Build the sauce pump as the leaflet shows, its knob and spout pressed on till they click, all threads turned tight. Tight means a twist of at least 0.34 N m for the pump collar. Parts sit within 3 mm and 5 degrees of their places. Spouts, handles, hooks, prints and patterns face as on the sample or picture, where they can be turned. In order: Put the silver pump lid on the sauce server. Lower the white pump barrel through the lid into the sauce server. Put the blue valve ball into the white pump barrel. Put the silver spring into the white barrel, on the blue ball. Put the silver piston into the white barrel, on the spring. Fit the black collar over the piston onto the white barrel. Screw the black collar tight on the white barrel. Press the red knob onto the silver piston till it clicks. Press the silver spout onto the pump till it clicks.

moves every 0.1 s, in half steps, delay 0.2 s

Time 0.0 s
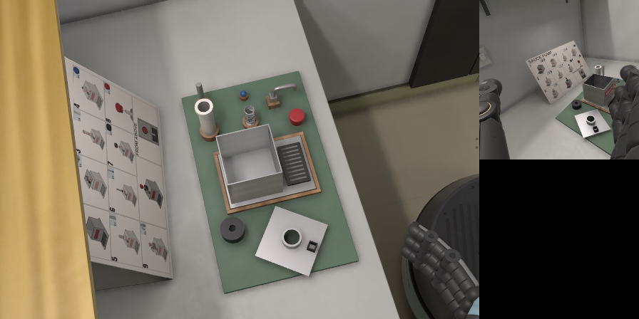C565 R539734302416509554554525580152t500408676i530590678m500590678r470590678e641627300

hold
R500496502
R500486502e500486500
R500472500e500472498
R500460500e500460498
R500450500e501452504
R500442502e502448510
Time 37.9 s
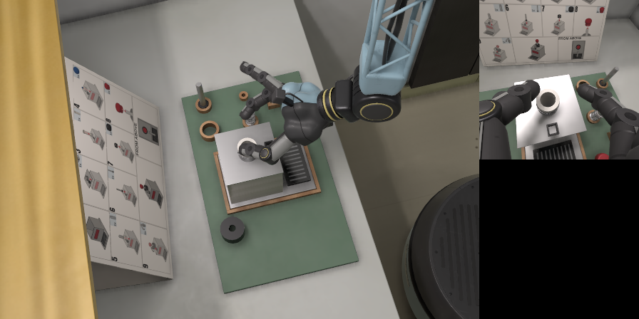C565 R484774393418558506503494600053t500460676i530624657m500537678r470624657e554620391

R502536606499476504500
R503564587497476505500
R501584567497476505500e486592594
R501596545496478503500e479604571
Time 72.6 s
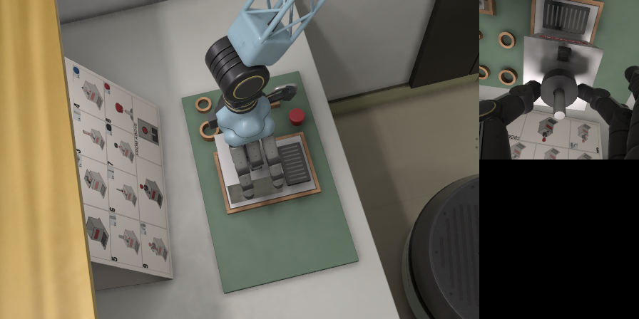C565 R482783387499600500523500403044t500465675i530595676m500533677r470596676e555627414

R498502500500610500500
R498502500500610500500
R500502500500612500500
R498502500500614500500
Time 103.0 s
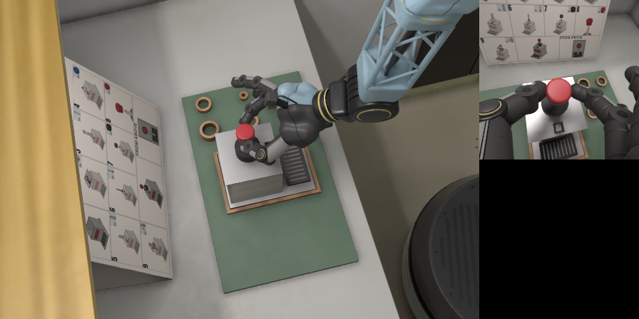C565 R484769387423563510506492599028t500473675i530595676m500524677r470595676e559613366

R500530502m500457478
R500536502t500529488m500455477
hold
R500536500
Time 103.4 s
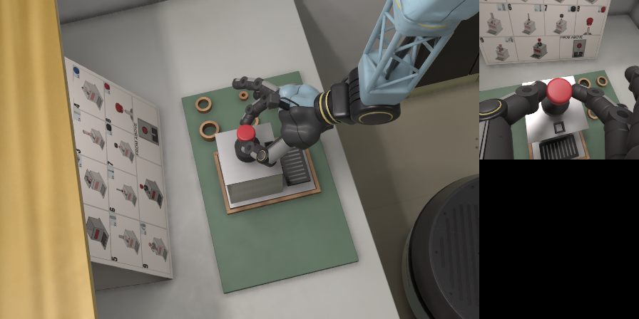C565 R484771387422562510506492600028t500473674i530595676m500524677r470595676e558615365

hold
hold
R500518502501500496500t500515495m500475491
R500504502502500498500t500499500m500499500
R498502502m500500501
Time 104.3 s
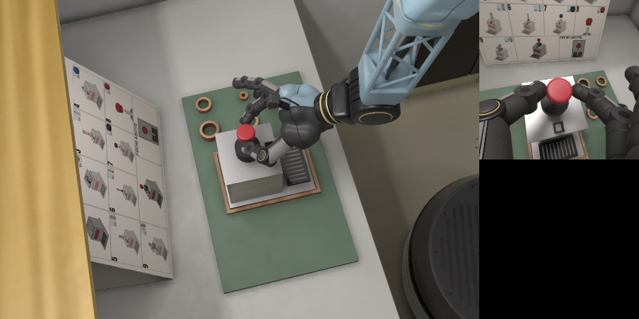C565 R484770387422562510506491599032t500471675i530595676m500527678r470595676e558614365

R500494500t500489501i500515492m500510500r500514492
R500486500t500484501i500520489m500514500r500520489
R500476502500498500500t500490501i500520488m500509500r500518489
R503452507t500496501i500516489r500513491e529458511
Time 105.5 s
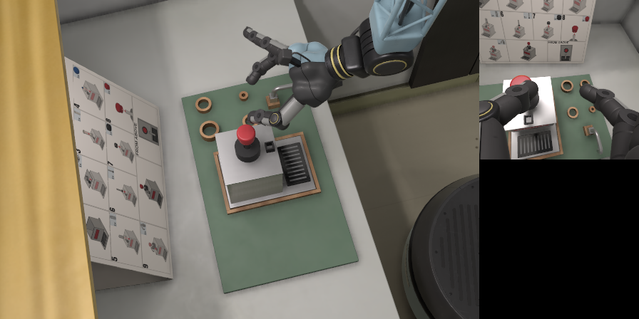C565 R489764405420560503498493600057t500459676i530622660m500539678r470624657e563607381

R524582579497490505500
R523582577497490505500
R522584573497490505500e469598583
R520584563499490504500e473600570
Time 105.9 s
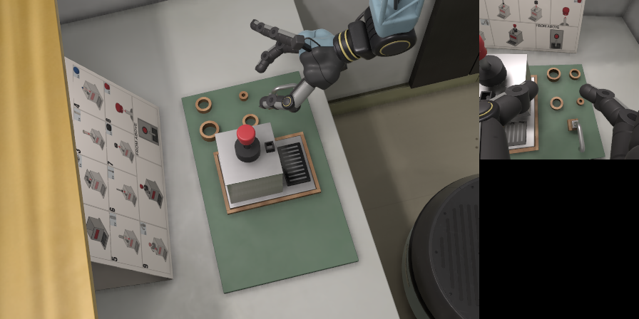C565 R494780421418557496491494599057t500459676i530622660m500539678r470625657e553624399

R516580552499492504500i500504496e479594559
R510564533e485572540
R505542515e492546522
R501520504500500500500i500503497e495522505
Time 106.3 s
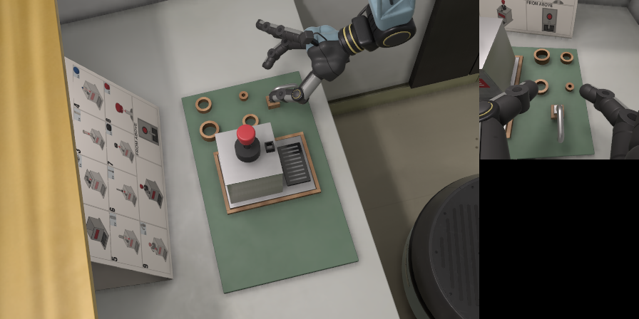C565 R498796434417555490485495599057t500459676i530622660m500539678r470625657e548644414

hold
R500500500
hold
Rt500502500m500499500
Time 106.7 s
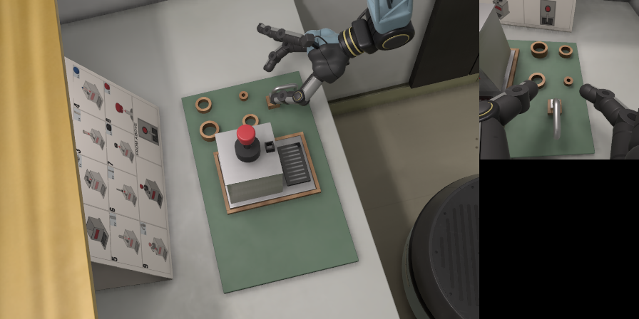C565 R498801435417555490485495599057t500459676i530621660m500539678r470625657e546650417

R500510498t500505500m500495500
R500524498t500509500m500492500
R500538500t500511500m500489500
R500544500t500512500m500489501
R500546500t500512500m500489501
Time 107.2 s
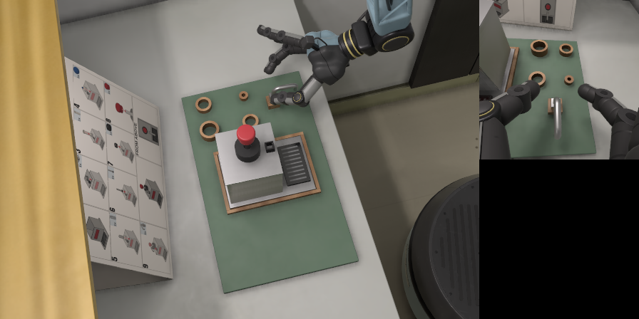C565 R498803434417555490485495599050t500462676i530621660m500535678r470625657e546652417

R502544500t500512500m500489500
R500538500t500512500m500488500e492540502
R502532500t500504499i500503497m500494498r500500501e491532496
R500518500t500512495i500501499m500481492r500496504e496518499
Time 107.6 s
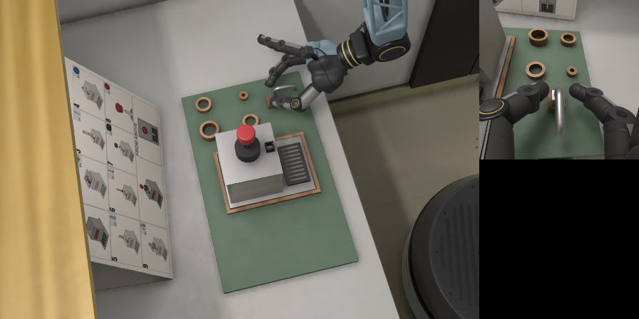C565 R498812435417555490485495599024t500476676i530621660m500523679r470625657e544661419

Rt500521489i500498502m500467482r500493506e498508498
Rt500529485i500495504m500458474r500493506
Ri500493505m500459475r500492506
R504502501i500492506m500458475r500492506
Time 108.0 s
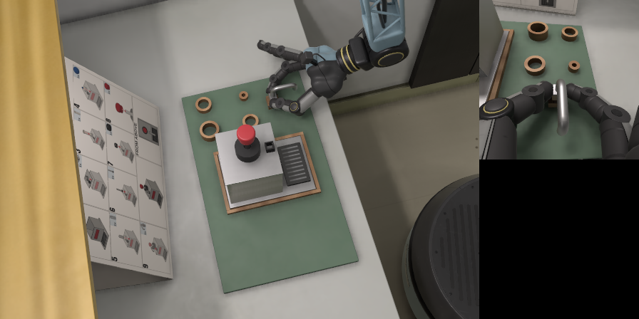C565 R498815434417554490485495599011t500481675i530619662m500516677r470622660e543665419

R504488501i500492505r500492506
R502468502t500528486i500492505r500492505
R501440496r500492505
R501420485i500494504r500492505
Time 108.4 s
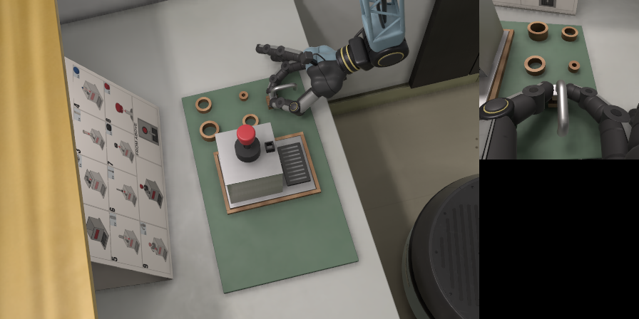C565 R498815434417555490485495599010t500482674i530611668m500515676r470613667e543664419

R499412464i500494503r500492505e513410463
R495412442r500492504e514410448
R493420424e512416438
R494428416i500497501e514424434
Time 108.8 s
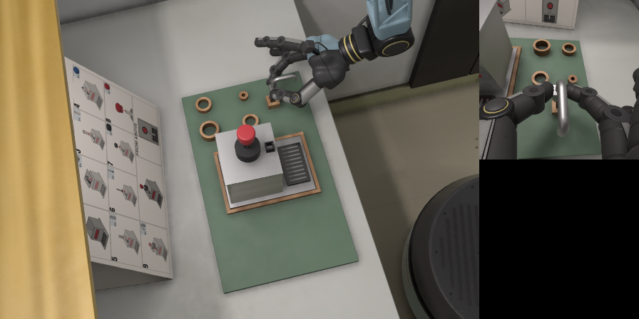C565 R498801431417555490485495599010t500482674i530603673m500515676r470603672e546650415

R495436409i500496502r500496501
R493444403
R493448402502500500500i500496501
R493458403e514454426
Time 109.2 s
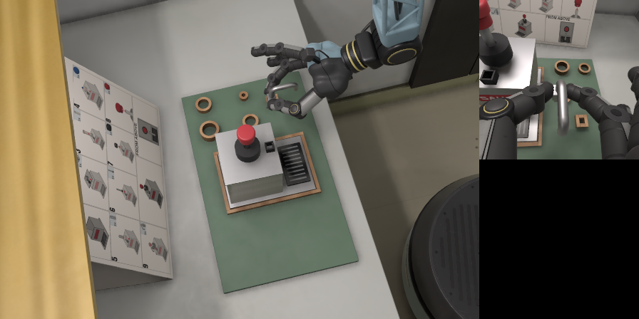C565 R497785415417555490485495599010t500482674i530598675m500515676r470597675e549633402

R496474415e507474433
R497494433
R499514462
R499522484
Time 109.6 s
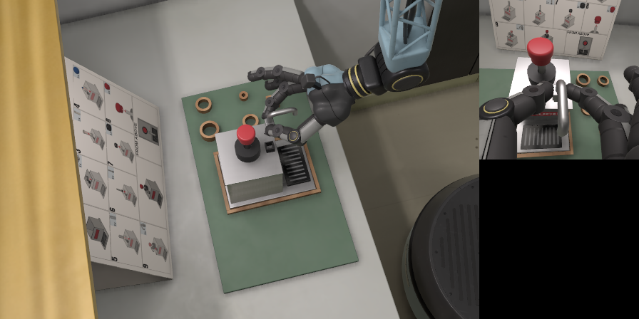C565 R496777395417555491485494599010t500482674i530594676m500515676r470594676e552624388

R499518496
hold
hold
hold
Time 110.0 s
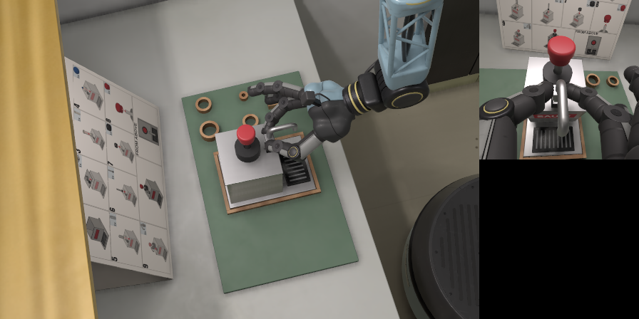C565 R495780390417555491485494599010t500482674i530594676m500515676r470594676e550627384

R500506502500502500500
R498510502500504498500
R500510500
R500506500
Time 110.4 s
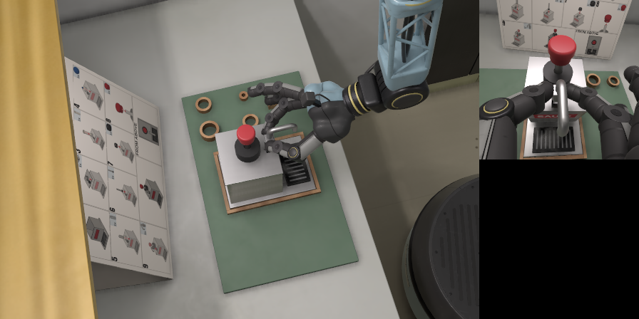C565 R495780390417555491486494599010t500482674i530594676m500515676r470594676e549627384

R500506500
hold
R500502500
hold
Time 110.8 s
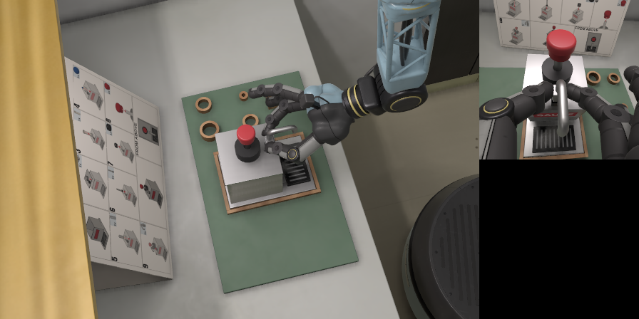C565 R495782390417556492487494599010t500482674i530594676m500515676r470594676e549628384

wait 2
R500506500
R500512500
R500518500
R500518500
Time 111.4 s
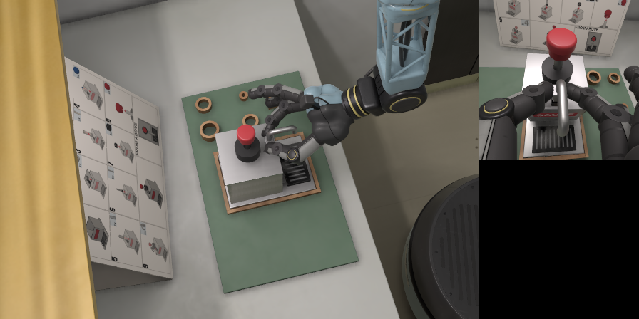C565 R495783390417556492487494599010t500482674i530594676m500515676r470594676e548629384

R500520502
R500526502
R500532502500500498500e487528496
R500534502
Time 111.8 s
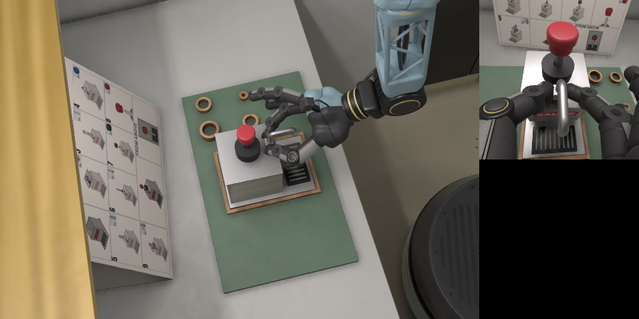C565 R495785390417555492487494599010t500482674i530594676m500515676r470594676e547632385

R500536502
hold
hold
R500528502
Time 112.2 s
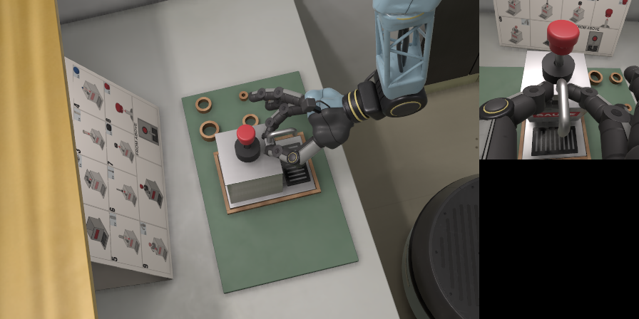C565 R495786390416554492487494599010t500483674i530594676m500516676r470594676e546634384

R500520502
R500512502
R500504502
R500498502
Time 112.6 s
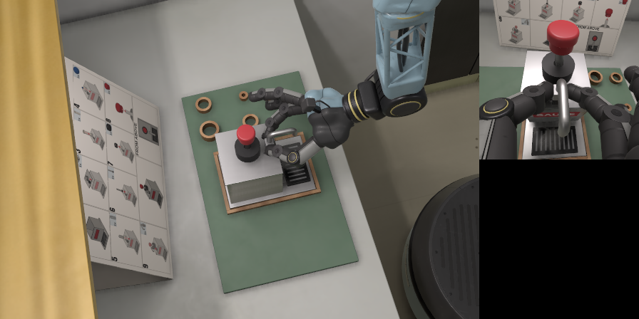C565 R495785390416554492487494599010t500482674i530594676m500516676r470594676e547633384

R500494502
R500494502
hold
hold
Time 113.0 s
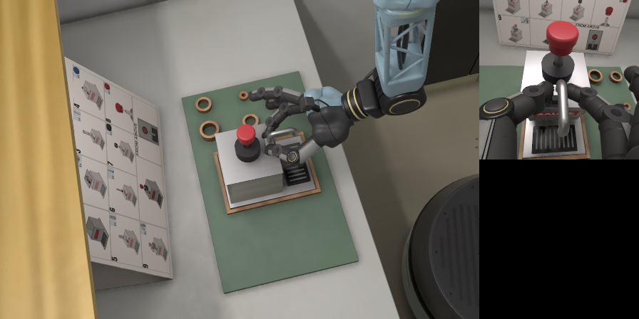C565 R495785390417556492487494599010t500482674i530594676m500515676r470594676e547631384

hold
R500502500500500498500t500515494m500477490
R500504500t500501500m500499500
R500504500t500499500m500501500
R502502500
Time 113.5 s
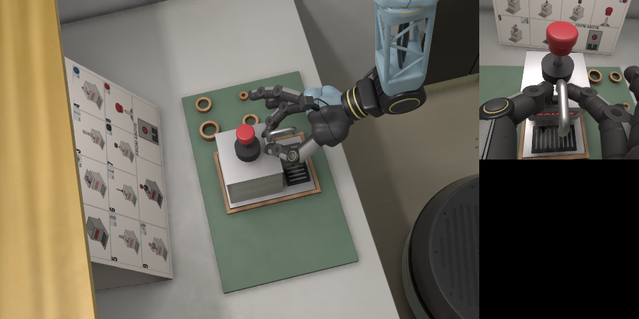C565 R495785390418556492487494599010t500482674i530594676m500516677r470594676e548631385

Rt500499499
Ri500502499m500500499r500502499
R500498500t500495500i500506498m500505500r500506498
R500492500t500489501i500517491m500511501r500515492
R500484500t500485501i500518490m500514501r500517491
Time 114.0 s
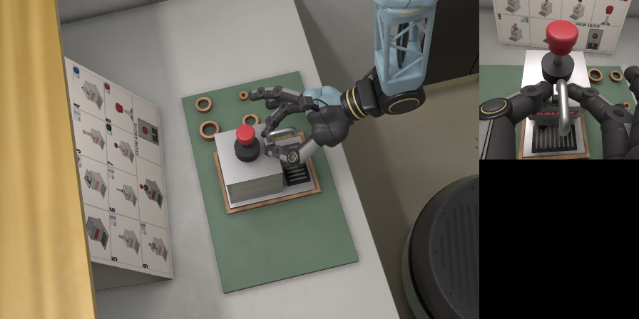C565 R495785390418556492487495599016t500479674i530595676m500519677r470595676e548631385

R502476502t500485501i500516490m500514501r500516490
R500458500t500487500i500513491m500512500r500514490e523456491
R502438500t500489500i500511492m500510500r500512491e535438489
R510424500i500509493r500509493
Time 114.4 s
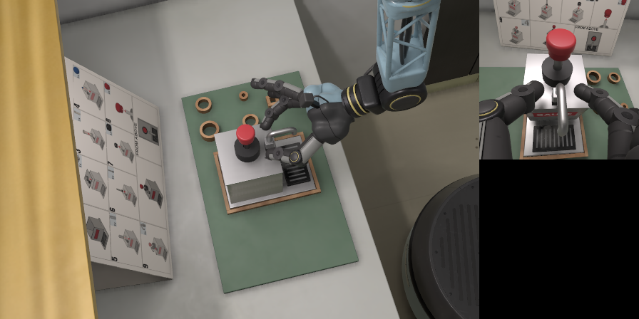C565 R495781390418556492487495599044t500465676i530614665m500533678r470613666e549628385

R523420504
R534424506r500502498
R538434507
R531460504500500502500
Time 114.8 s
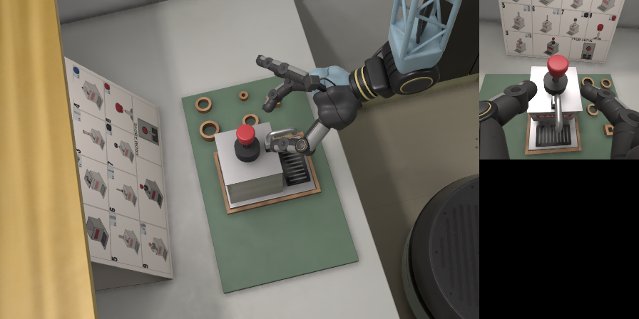C565 R498766391418556492487495599060t500457675i530624658m500541678r470623658e558614384

R519486502
hold
hold
hold
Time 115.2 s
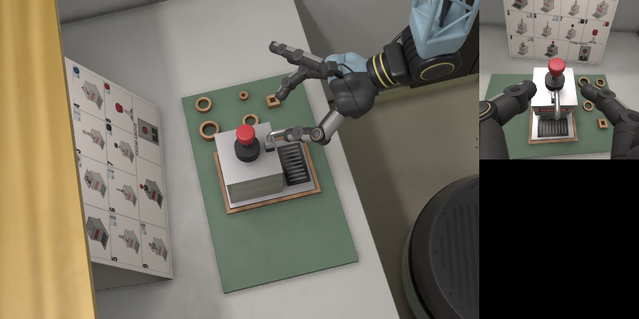C565 R504759391417556492487494599061t500457675i530624657m500541678r470624657e565605385

R502500502
hold
hold
hold
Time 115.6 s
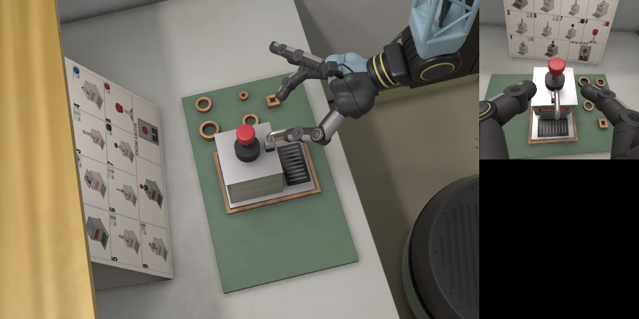C565 R504759391417556492487494599061t500457675i530624657m500541678r470624657e565605385

hold
hold
hold
hold
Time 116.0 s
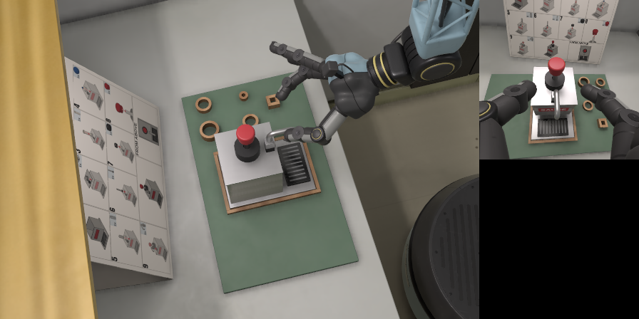C565 R504759391417556492487494599061t500457675i530624657m500541678r470624657e565605385

hold
hold
hold
hold
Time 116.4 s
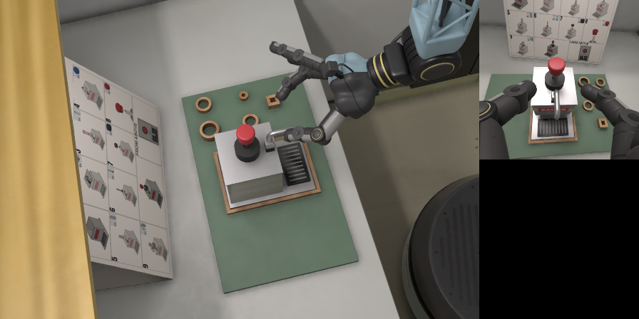C565 R504759391417556492487494599061t500457675i530624657m500541678r470624657e565605385

done
